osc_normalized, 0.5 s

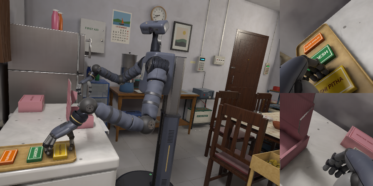R 517 -130 980, -12 22 -97, 88 47 -1, 49, tips 15 15 124, 21 79 126, 3 79 126, -13 79 122, -27 81 109. L 515 483 869, 0 0 -100, -96 -28 0, 65, tips 15 -7 124, 21 -88 125, 4 -87 125, -13 -88 122, -28 -90 109. Base. Camera 313 1218 1281, -15 -97 -19, -99 13 10

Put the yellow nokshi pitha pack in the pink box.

[0.000, 0.000, 0.000, 0.000, 0.000, 0.000, -0.02, 0.000, 0.000, 0.000, 0.000, 0.000, 0.000, 0.000, 0.000, 0.000, 0.000, 0.000, 0.000, 0.000, 0.000, 0.000, -0.001, 0.000, -0.004, 0.000, 0.000, 0.000, 0.30, 0.000, -0.087, 0.000, 0.000, 0.087, 0.000, 0.000, 0.082, -0.001, 0.000, 0.086, 0.000, 0.001, 0.096, 0.003, 0.000, 0.000, 0.000]
